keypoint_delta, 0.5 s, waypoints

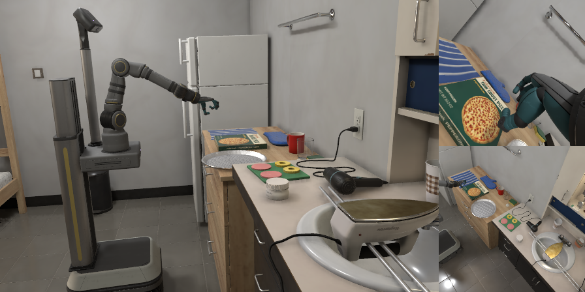R -43 299 1963, 40 91 13, 86 -42 29, 23, tips 13 15 91, 14 64 91, 5 37 62. Base. Camera 493, -1 24 97, 100 3 0

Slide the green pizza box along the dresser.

R502501500495502498503498501t500500500i500500500m500500500 B627505465
